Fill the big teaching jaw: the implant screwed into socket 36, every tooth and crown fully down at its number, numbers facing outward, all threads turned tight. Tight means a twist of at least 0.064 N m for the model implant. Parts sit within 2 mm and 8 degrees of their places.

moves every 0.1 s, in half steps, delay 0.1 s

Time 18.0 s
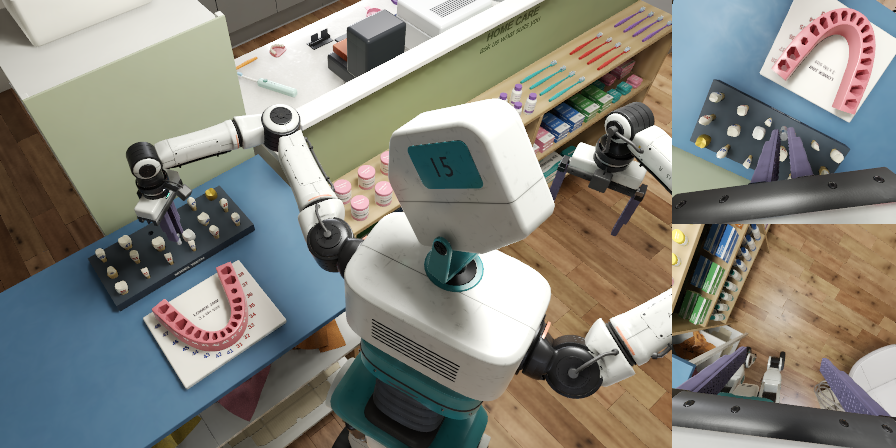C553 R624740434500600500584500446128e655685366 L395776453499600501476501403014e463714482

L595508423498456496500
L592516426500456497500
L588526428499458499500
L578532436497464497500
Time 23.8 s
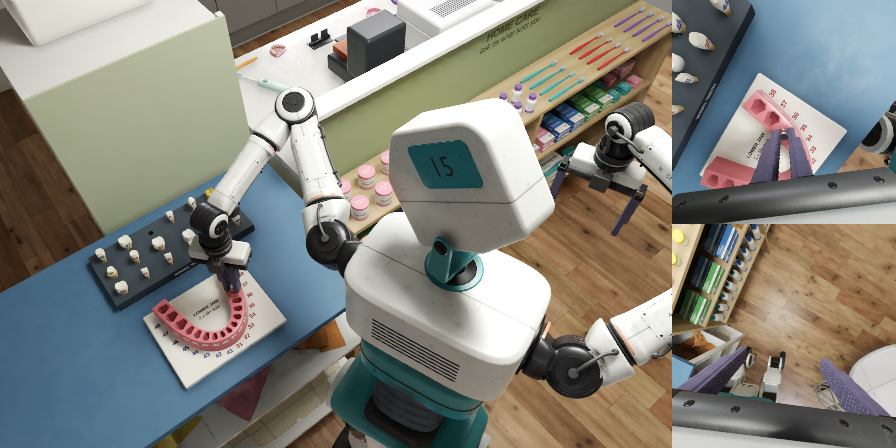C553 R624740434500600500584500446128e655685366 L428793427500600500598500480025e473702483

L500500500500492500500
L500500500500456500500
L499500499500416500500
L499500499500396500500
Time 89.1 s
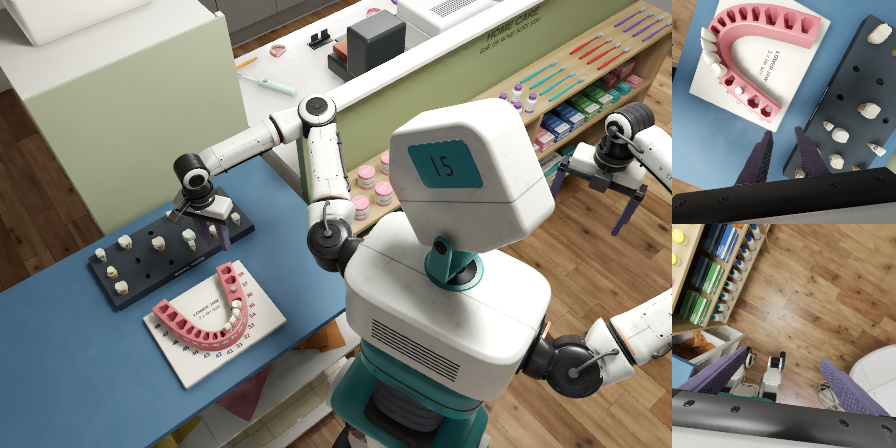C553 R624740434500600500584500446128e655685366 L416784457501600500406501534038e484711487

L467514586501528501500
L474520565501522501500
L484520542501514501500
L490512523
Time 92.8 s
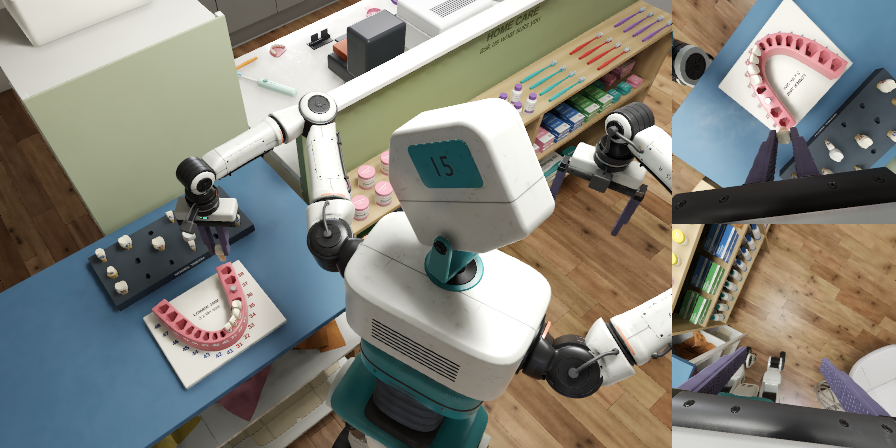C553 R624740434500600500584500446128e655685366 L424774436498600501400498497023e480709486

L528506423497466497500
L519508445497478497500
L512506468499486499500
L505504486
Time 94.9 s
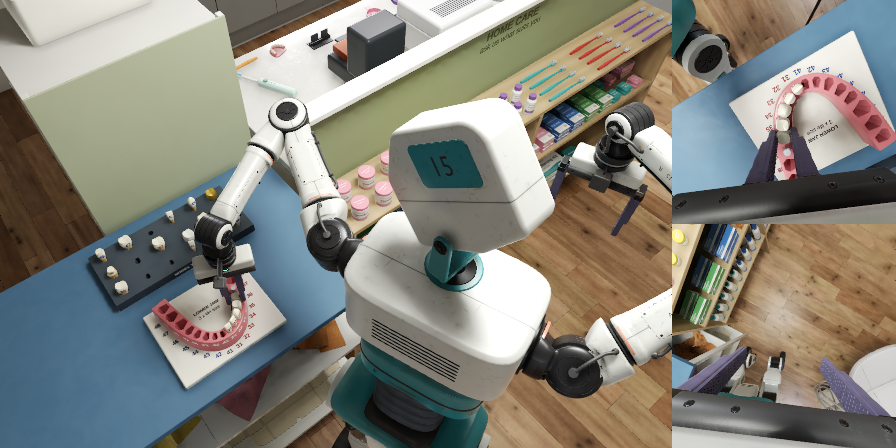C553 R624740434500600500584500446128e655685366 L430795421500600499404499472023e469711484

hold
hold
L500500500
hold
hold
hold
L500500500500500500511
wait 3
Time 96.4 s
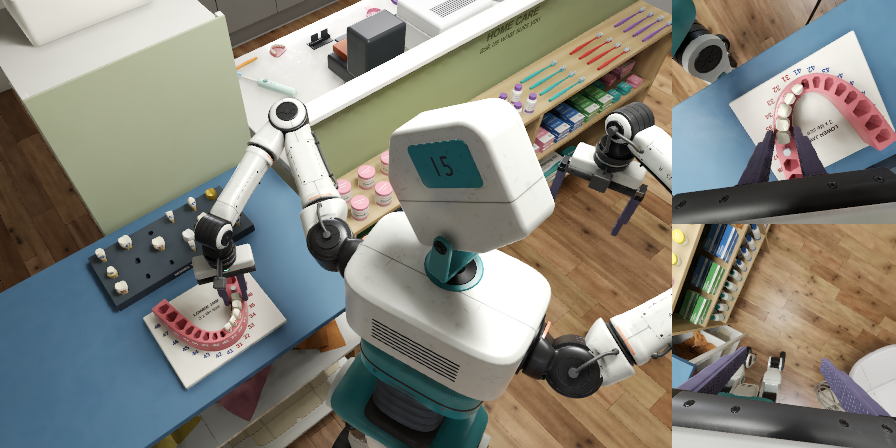C553 R624740434500600500584500446128e655685366 L430794421500600499404500472034e469711484

L500454500
L499452501501502499500
L495468506501504499500
L484488512500510500510
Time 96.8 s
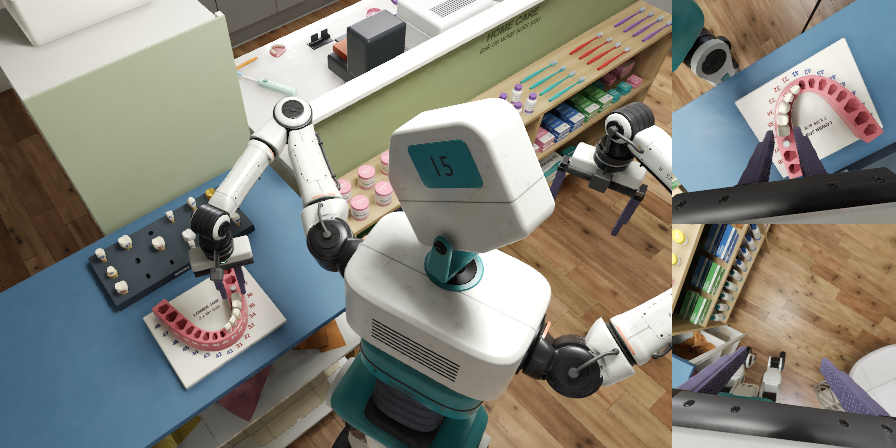C553 R624740434500600500584500446128e655685366 L430785421500600500404500473034e470710484

L466498526500522500500
L446500543500534500500
L426500560500548500500
L414500570500558500500
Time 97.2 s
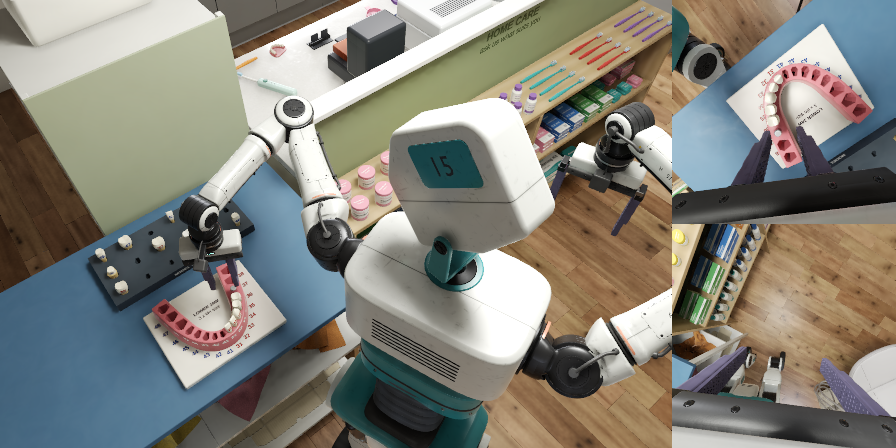C553 R624740434500600500584500446128e655685366 L423784426500600500401500488044e471710484

L407500575501562501500
L403500577501562501500
L401500578501562501500
L404502578501564501500
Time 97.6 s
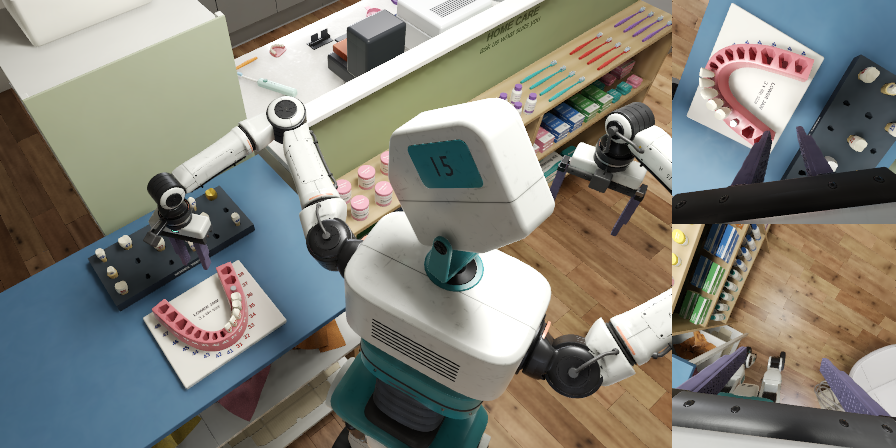C553 R624740434500600500584500446128e655685366 L401784444501600499408501539044e464709482

L404502578501564501500
L408504574503560503500
L420514563503550503500
L436520548503540503500
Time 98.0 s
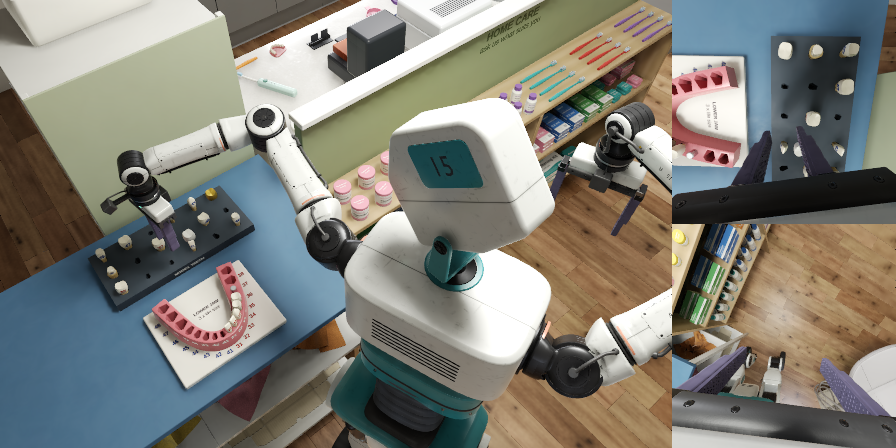C553 R624740434500600500584500446128e655685366 L381785461501600499434501576044e452711476

L457520534501528501500
L476514518501516501500
L489508506
hold
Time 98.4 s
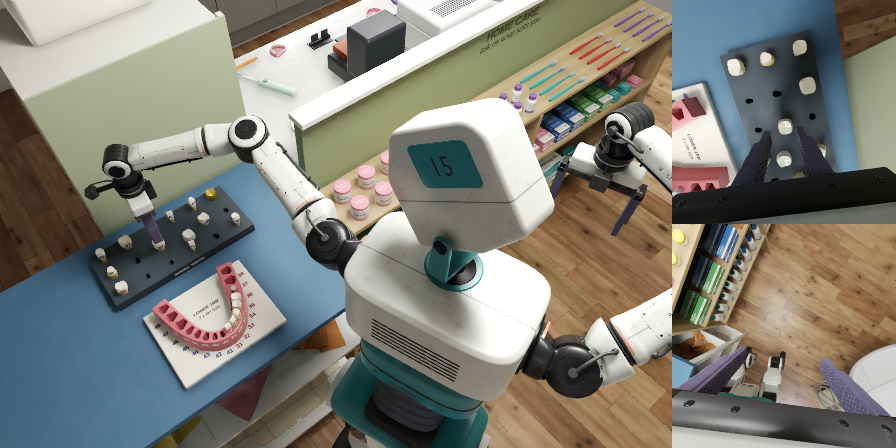C553 R624740434500600500584500446128e655685366 L373788467501600500449501586044e447714473

hold
hold
L500514500500496503500
L501528501500492503500
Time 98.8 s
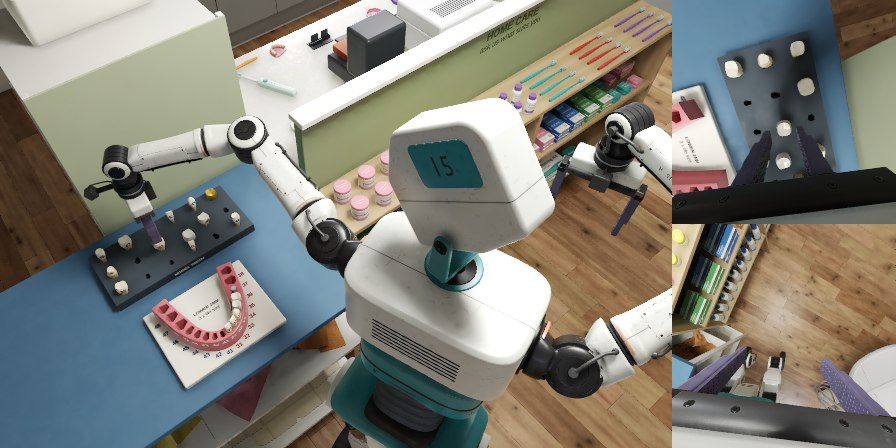C553 R624740434500600500584500446128e655685366 L373789467500600500449500586044e447713473

L501538501
L500542500
L499536499
L500524500
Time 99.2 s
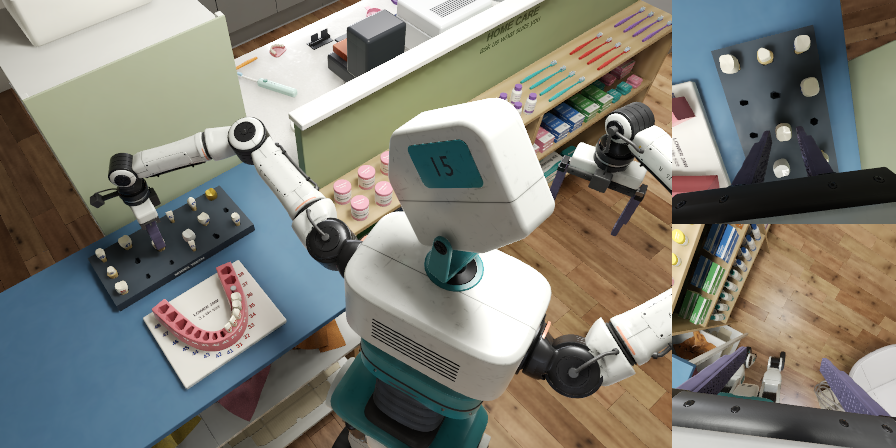C553 R624740434500600500584500446128e655685366 L373797467499600500446499584044e447715473

L500512500
L500508500500500500460
L500504500500500500460
L500502500500500500460
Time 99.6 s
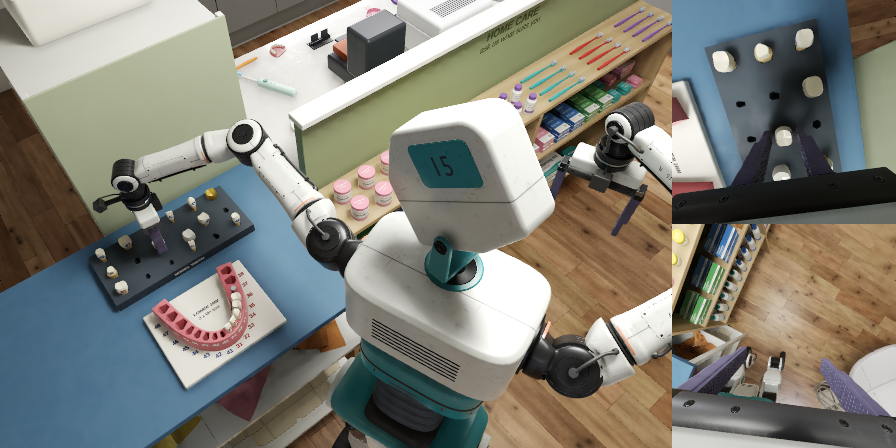C553 R624740434500600500584500446128e655685366 L373800467499600500446499584044e446716473

hold
L500500500500500500460
hold
L500498500
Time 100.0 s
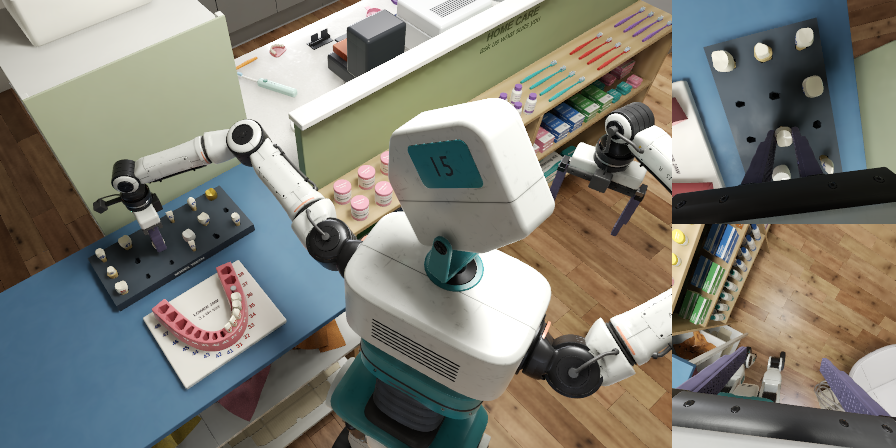C553 R624740434500600500584500446128e655685366 L373800467499600500446499584028e446716473

L500488500
L500472500
L500448500
L501430501500498500500
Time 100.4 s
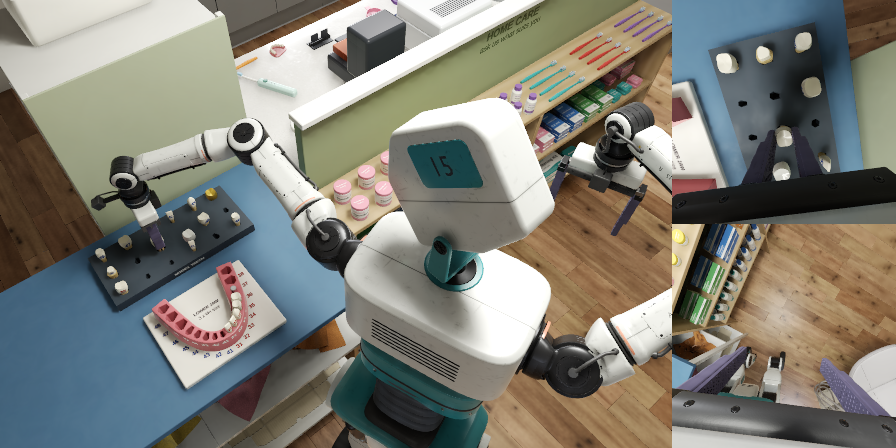C553 R624740434500600500584500446128e655685366 L373794467499600500446499584028e447714474

L505420497500494500500
L514422491499490499500
L529438483500478497500e522490511
L546460472501464499500
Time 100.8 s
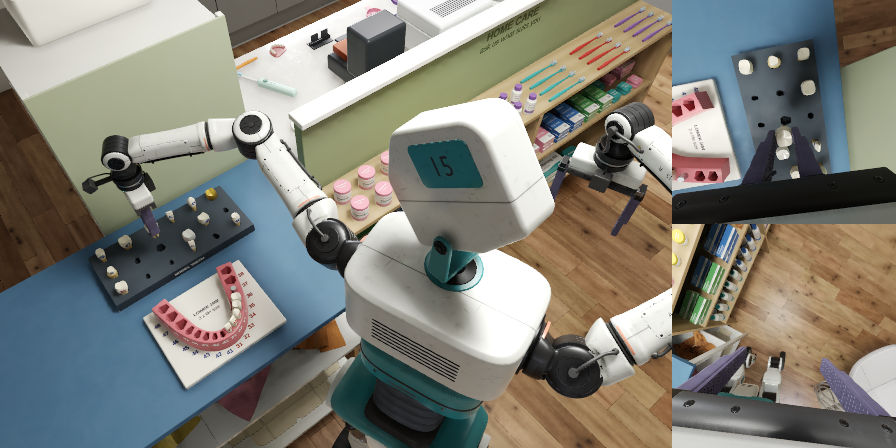C553 R624740434500600500584500446128e655685366 L376778465499600500438500579028e451711475

L564482461500450500500
L576494453499440499500
L583500448499434499500
L587502447499432499500
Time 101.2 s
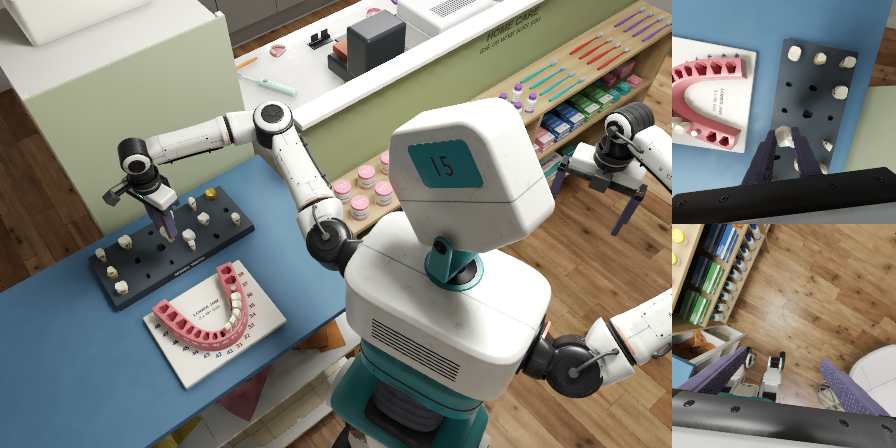C553 R624740434500600500584500446128e655685366 L389775457498600501414498552028e460709480

L589502445498430496500
L589502445498430496500
L586502445498432496500
L585502447499434499500
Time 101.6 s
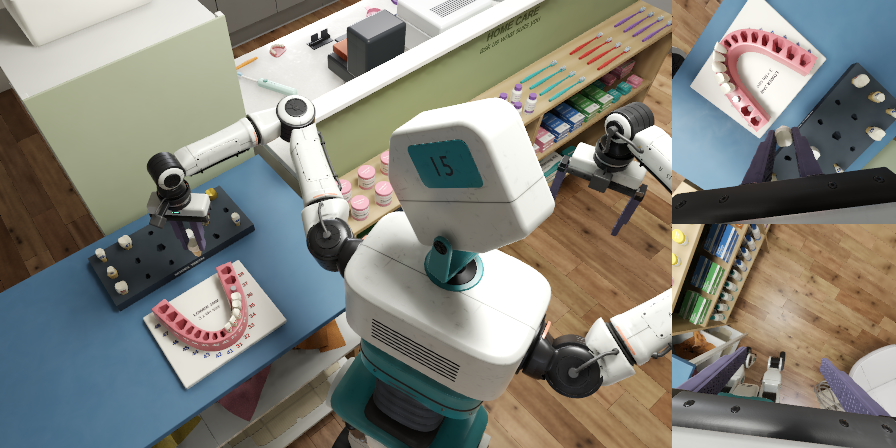C553 R624740434500600500584500446128e655685366 L410776444499600500400499496028e474710485

L574508453499442499500
L560516462498454496500
L539518474498468496500
L522512485499480499500
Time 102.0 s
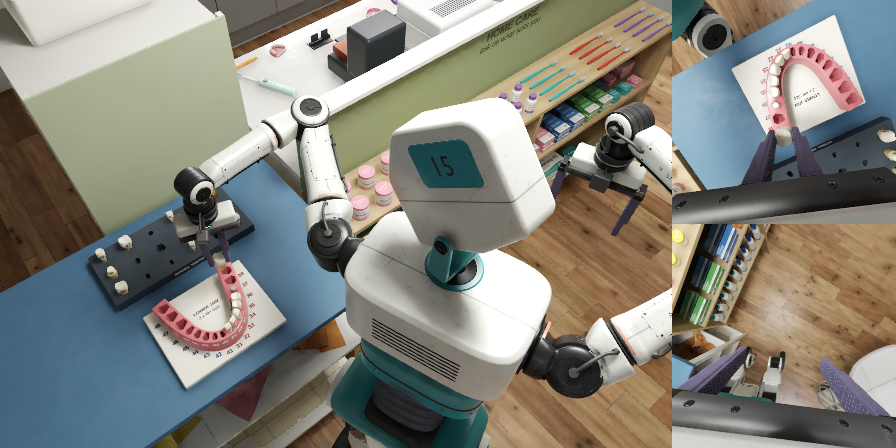C553 R624740434500600500584500446128e655685366 L423778436500600500408500461028e479712487

L511506494
hold
hold
hold
L499508499500498500500
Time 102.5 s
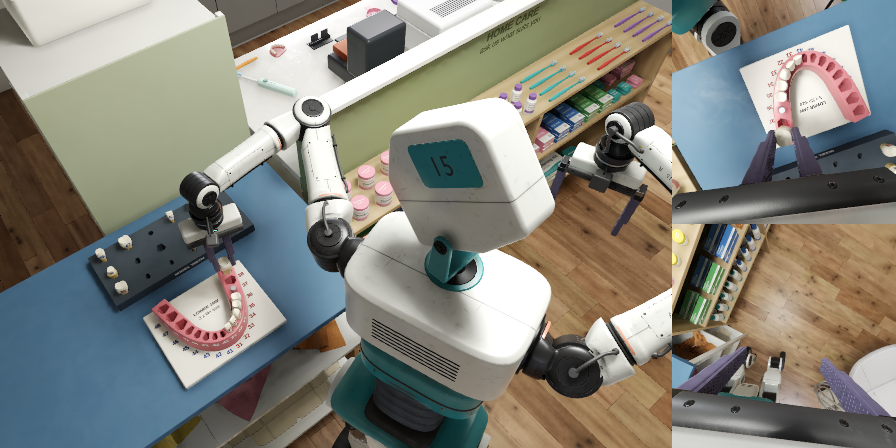C553 R624740434500600500584500446128e655685366 L425779435500600499409499458028e480712487

L500518497501498499500
L501528499
L500534500
L499540501
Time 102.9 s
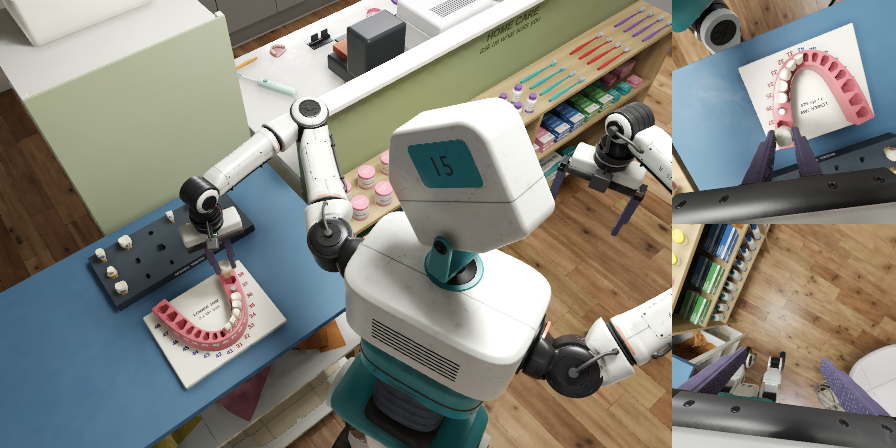C553 R624740434500600500584500446128e655685366 L425783435501600500410501457028e479713487

L500542500
L500536500
L500528500
L500520500
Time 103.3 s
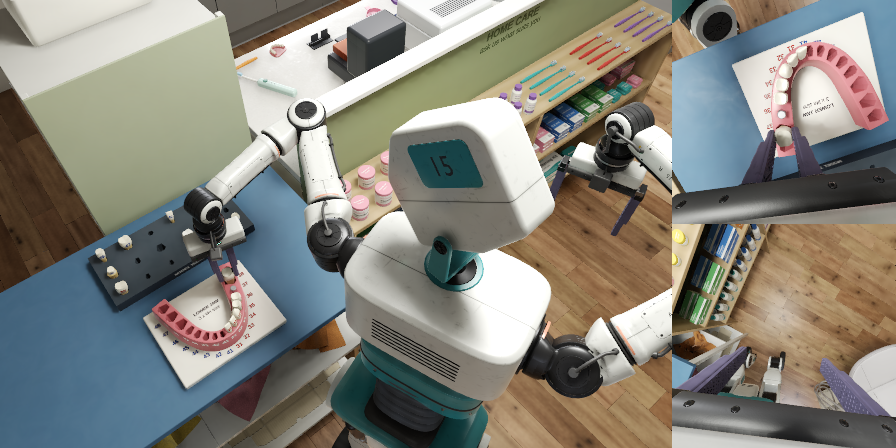C553 R624740434500600500584500446128e655685366 L425792435501600500410501457028e478714487

L499516499
L500510500
L500506500
L500504500
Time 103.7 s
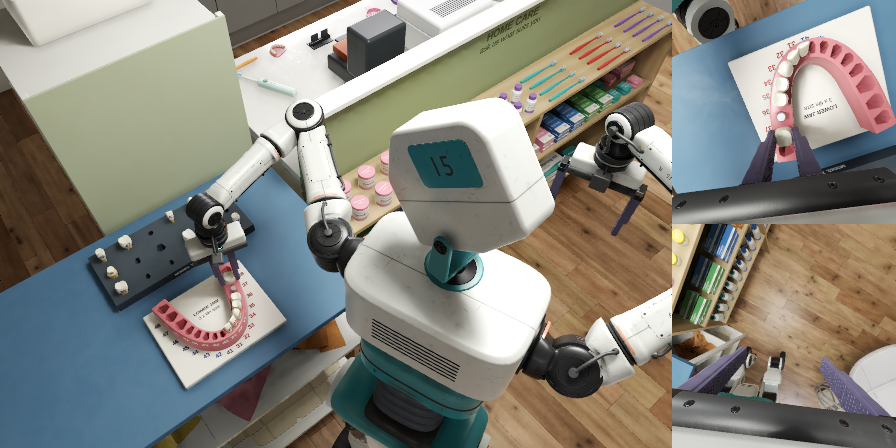C553 R624740434500600500584500446128e655685366 L425795435501600500410500457028e477714487

hold
hold
L500500500
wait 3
L500500500500500500511
hold
hold
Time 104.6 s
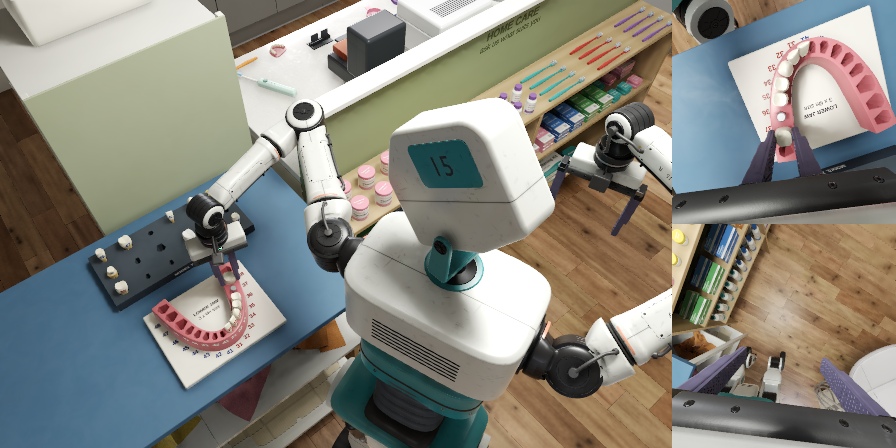C553 R624740434500600500584500446128e655685366 L425795435500600500410500457028e477714487

hold
hold
hold
hold
L500492500
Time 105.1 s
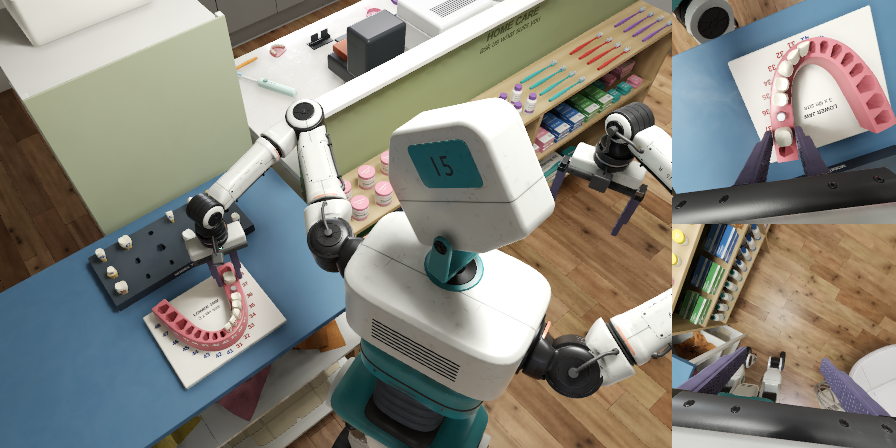C553 R624740434500600500584500446128e655685366 L425795435500600500410500457039e477714487

L500482500
L500466500
L500452500
L499456501
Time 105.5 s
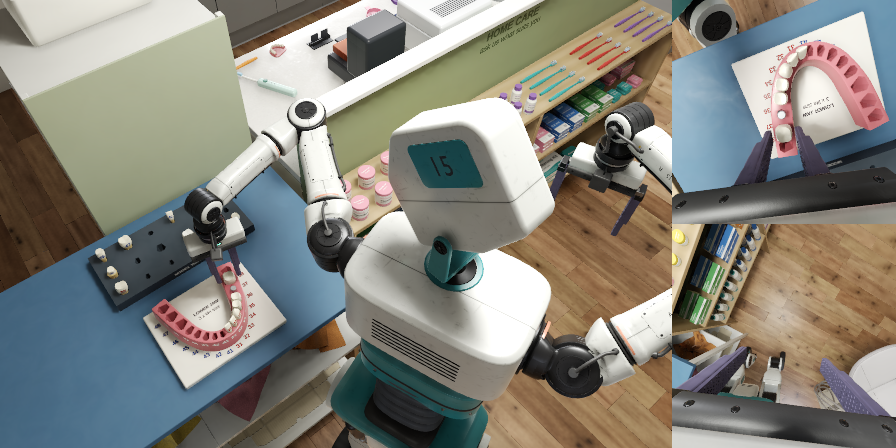C553 R624740434500600500584500446128e655685366 L425788435500600500410500457039e479713487

L496474504500498500506
L487490515500496500500
L476498530500494500500
L460500548500490500500
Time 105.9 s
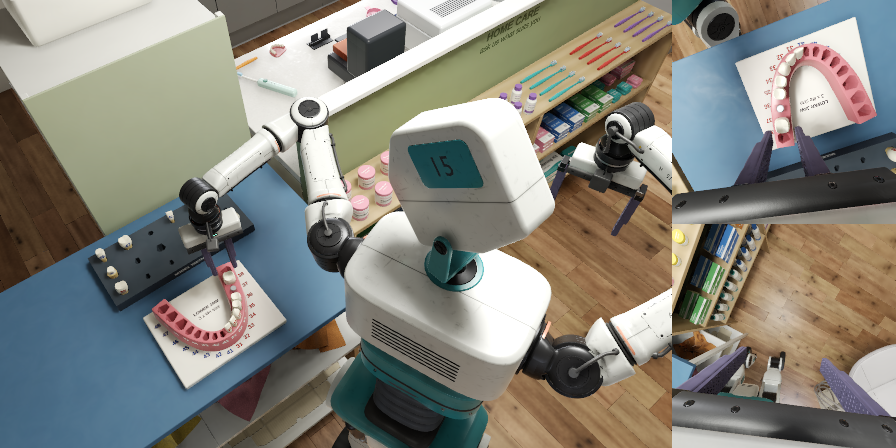C553 R624740434500600500584500446128e655685366 L423784437500600500411500455042e479713487

L446500564500486500500
L435500576501482501500
L429500584501480501500
L426502587501480501500
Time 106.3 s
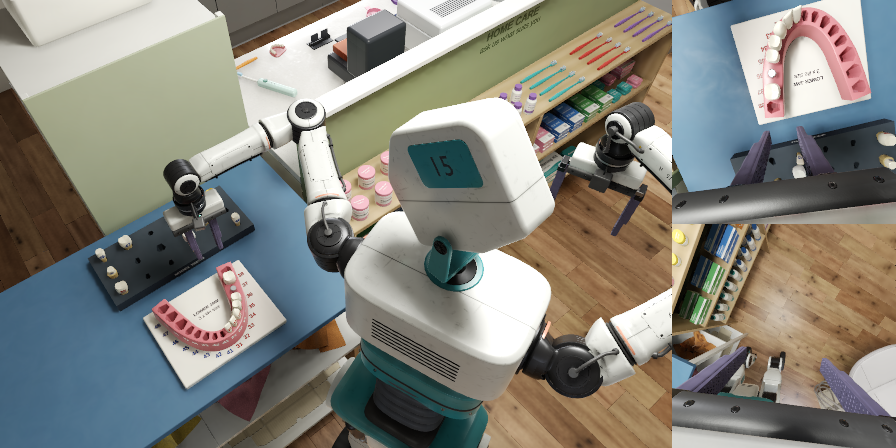C553 R624740434500600500584500446128e655685366 L408784454500600499417500444045e476714486

L427504585501480501500
L437510575501482501500
L447518563501486501500
L462520543501490501500
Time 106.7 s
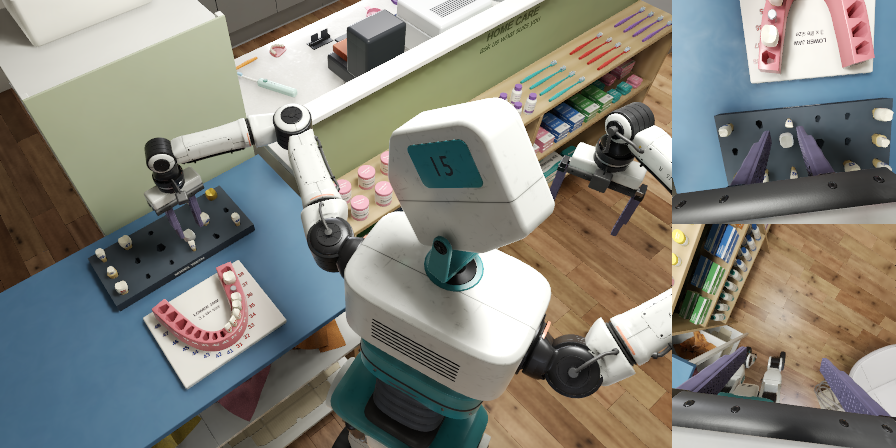C553 R624740434500600500584500446128e655685366 L395786470501600499425500434045e468717485

L476518527501494501500
L488510513
hold
L500500500501500501500
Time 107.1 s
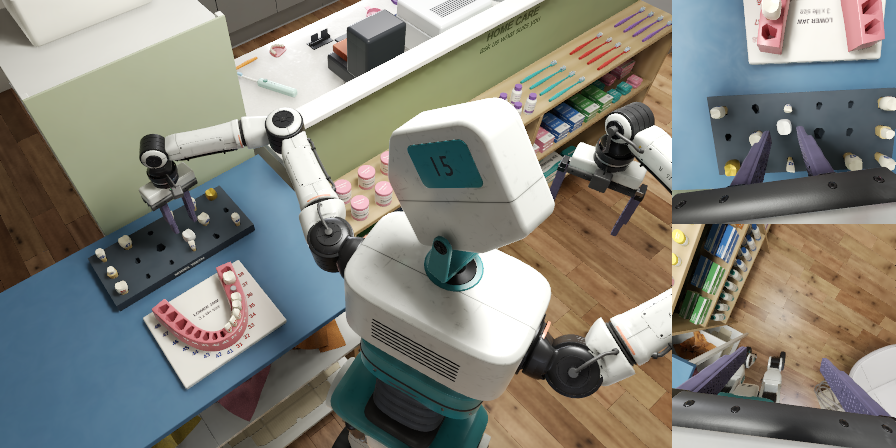C553 R624740434500600500584500446128e655685366 L391789474501600499427500431045e466718484

L500500500
hold
L499514499
L499530499501498501500
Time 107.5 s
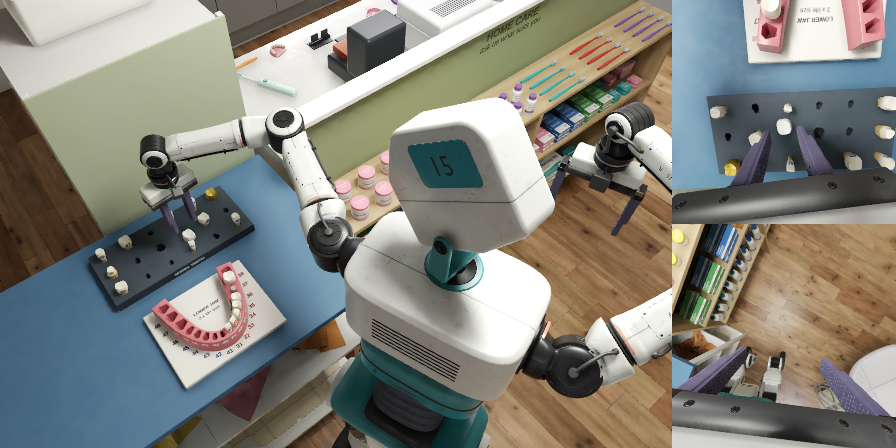C553 R624740434500600500584500446128e655685366 L391790474500600500427500432045e466718484

L499542499
L500548500
L500542500
L500530500
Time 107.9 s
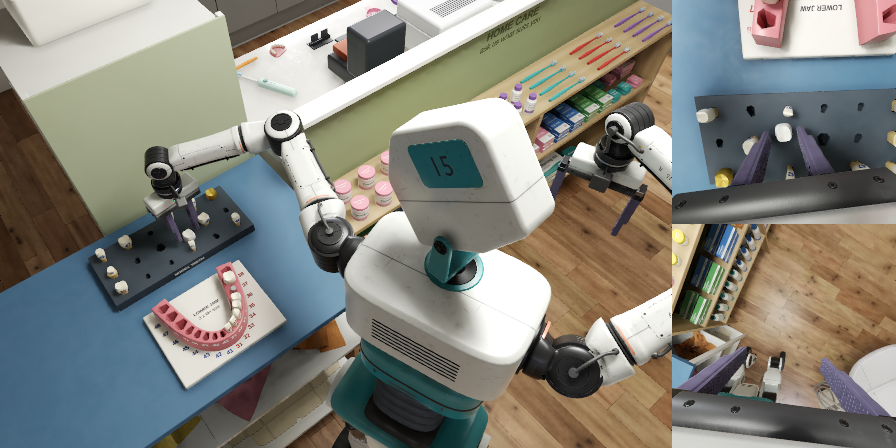C553 R624740434500600500584500446128e655685366 L391799474500600500428500431045e465720484

L500518500
L500510500500500500460
L500504500501500499460
L500502500500500500460
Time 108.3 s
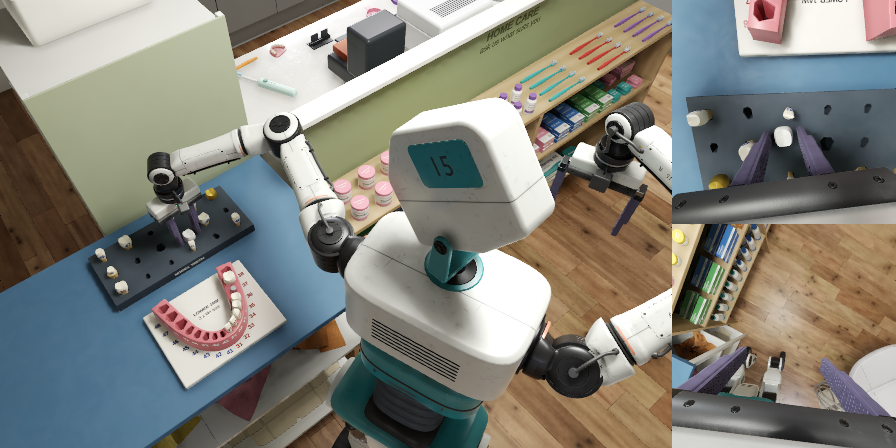C553 R624740434500600500584500446128e655685366 L391802474500600500428500431045e465721484

hold
hold
L500498500500500500490
L500498500500500500490
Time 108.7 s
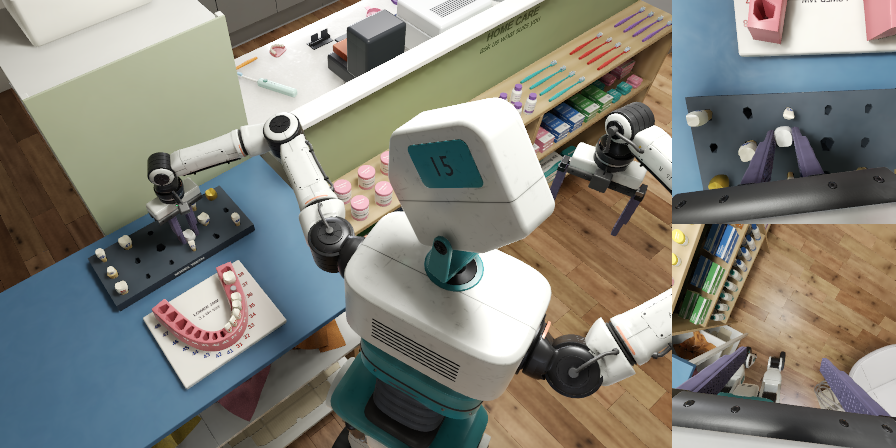C553 R624740434500600500584500446128e655685366 L391802474500600500428500431029e465721484

L500490500500500500490
L500478500
L500454500
L501432499
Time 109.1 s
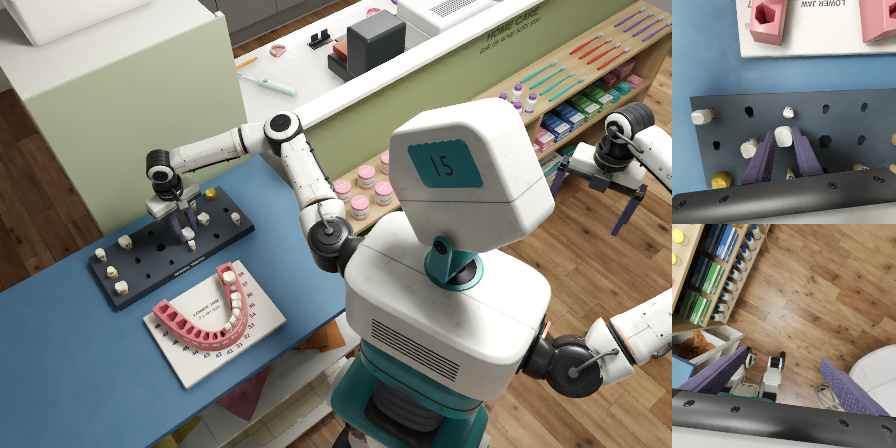C553 R624740434500600500584500446128e655685366 L391797474499600500428500431029e465720484

L507428493501502499500
L513438485501504499500
L525460466499508499500
L539480449499512499500e527498508
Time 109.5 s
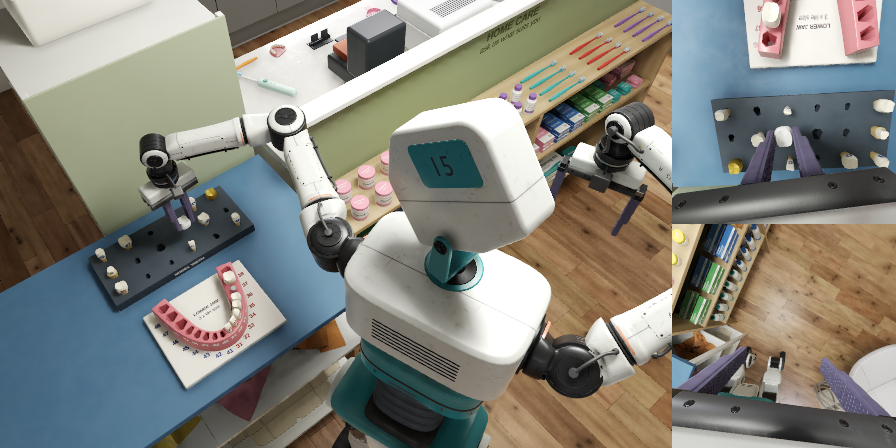C553 R624740434500600500584500446128e655685366 L394784470500600501426500433029e468715484

L555492431500516500500
L563498417500518500500
L570500409499520499500
L571502408497522497500
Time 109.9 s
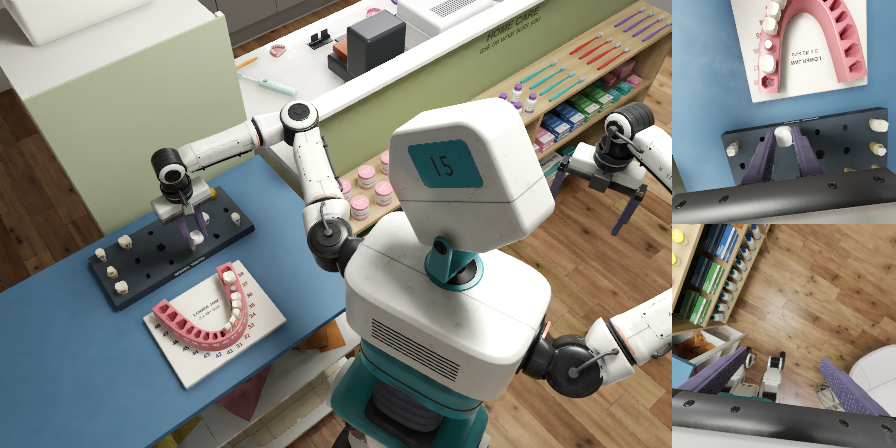C553 R624740434500600500584500446128e655685366 L406783456499600502419500442029e474714486

L572502409497522497500
L572502409499520499500
L563502420499518499500
L551506433499516499500
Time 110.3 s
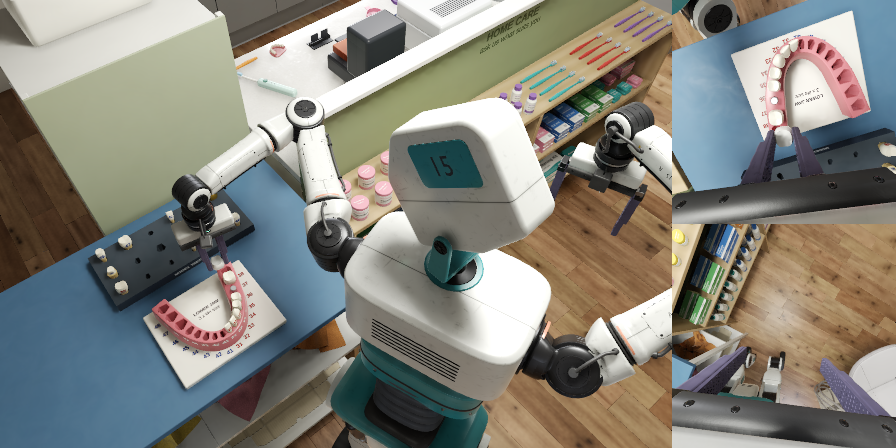C553 R624740434500600500584500446128e655685366 L421783436499600502410500455029e477712486

L534508453496512499500
L521508470499506499500
L510506485499502499500
hold
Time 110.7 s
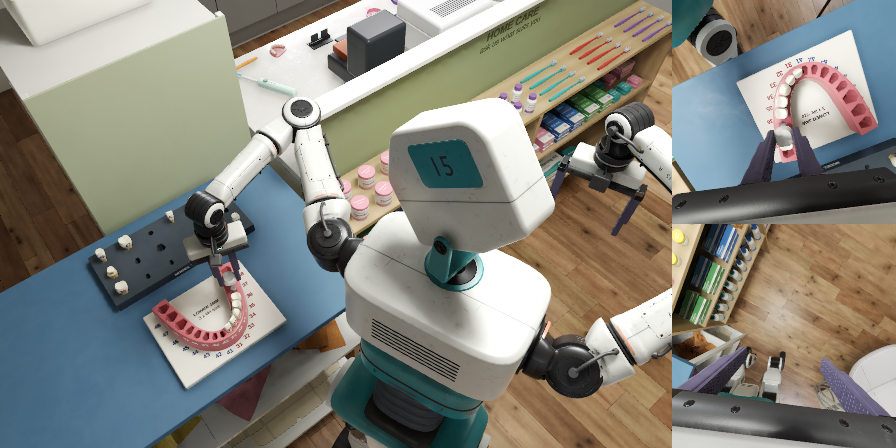C553 R624740434500600500584500446128e655685366 L428784428500600501407500462029e475712486

L501500499
hold
L500500500
L500508500
L501518501500502500500
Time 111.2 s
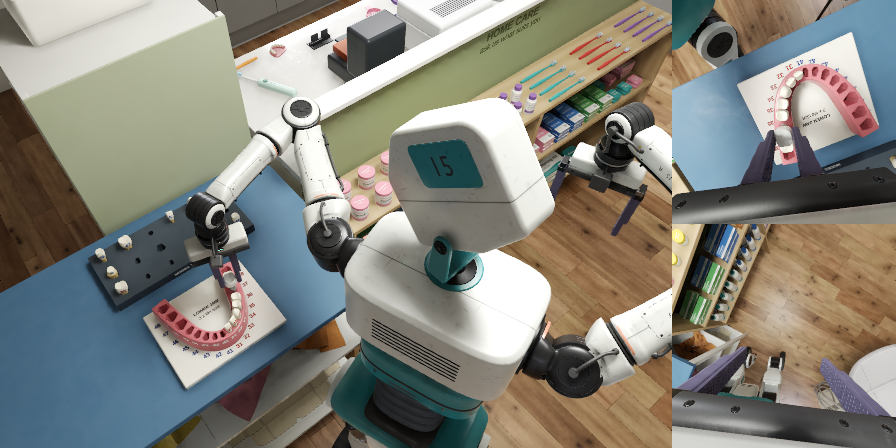C553 R624740434500600500584500446128e655685366 L428785427500600501407500462029e474712486

L501528501
L499532501
L499528499
L500522500499500501500
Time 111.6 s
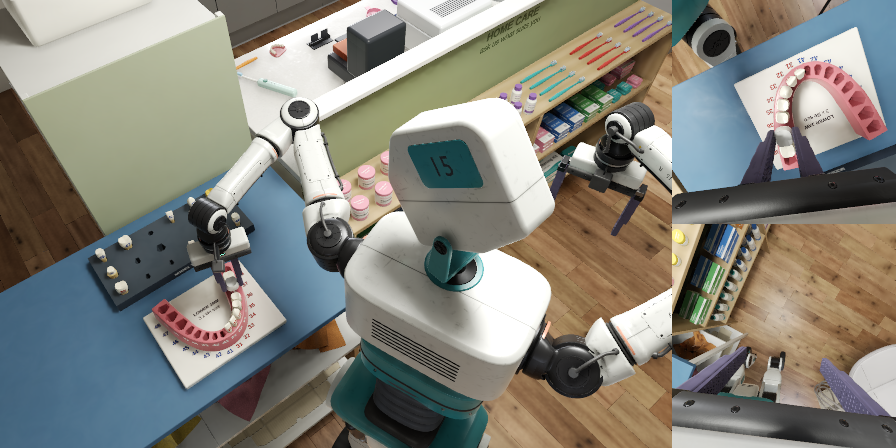C553 R624740434500600500584500446128e655685366 L428790427500600501407501463029e474712486

L500516500
L500512500
L500508500
L500506500
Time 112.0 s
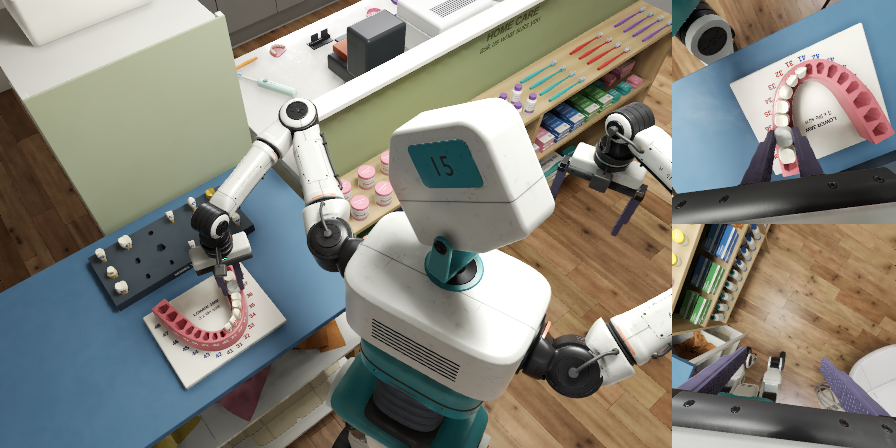C553 R624740434500600500584500446128e655685366 L428794427500600500407500463029e474713486

hold
hold
L500502500500500500511
hold
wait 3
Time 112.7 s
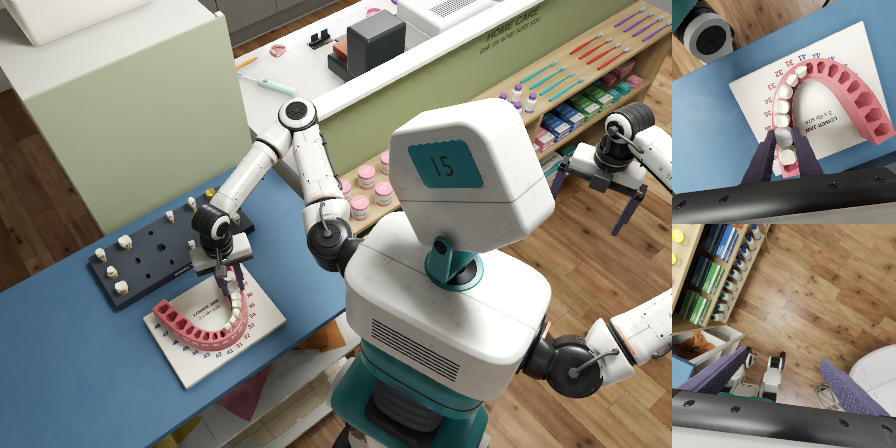C553 R624740434500600500584500446128e655685366 L428795427500600500407500463037e474713486

L500500500
L500494500
L500482500
L500468500
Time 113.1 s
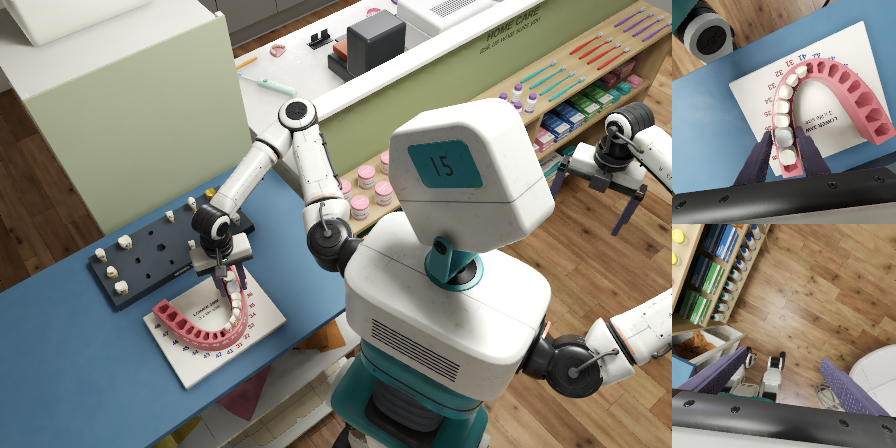C553 R624740434500600500584500446128e655685366 L428794427500600500407500463040e474712486

L500454500
L499454501
L497470503500504500500
L491488510501512499491
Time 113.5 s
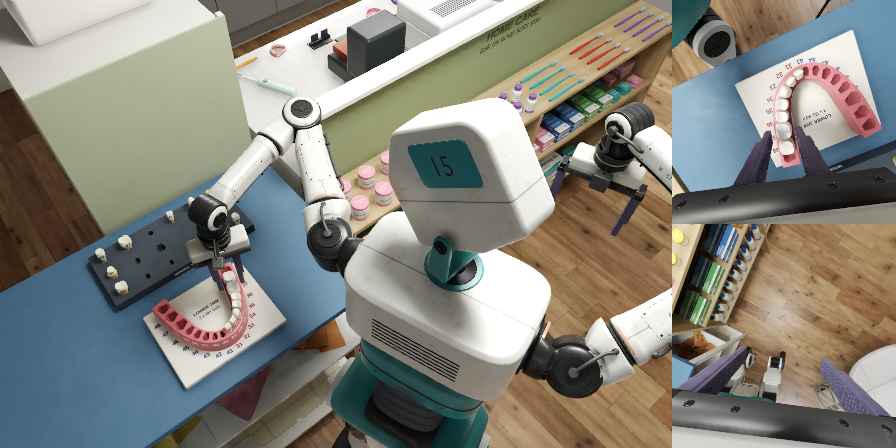C553 R624740434500600500584500446128e655685366 L428785427499600500407499463040e476712486

L480496522501526499500
L471500533500540500500
L460502548500554500500e510498504
L451500558500564500500e504500501
